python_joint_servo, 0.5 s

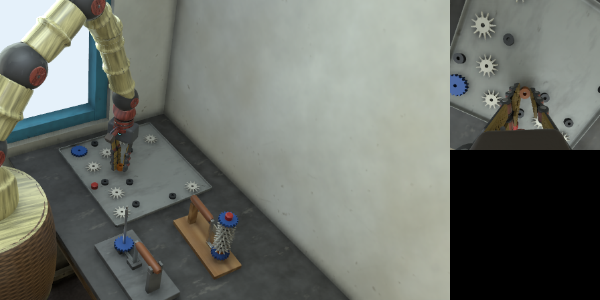R joints -20 38 8 114 0 20 -14, 513 174 43, -1 -1 -100, 56 -83 0, 22. Torso joints 286. Base. Camera -174 -1085 1295, 53 58 -62, 81 -56 17
arm.servo_j([-0.346, 0.668, 0.131, 1.994, -0.005, 0.349, -0.241])
arm.gripper.move(0.022)
torso.move(0.286)
base.move(0.000, 0.000, 0.000)

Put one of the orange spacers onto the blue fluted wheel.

arm.servo_j([-0.191, 0.468, 0.136, 2.158, -0.009, 0.385, -0.391])
arm.gripper.move(0.000)
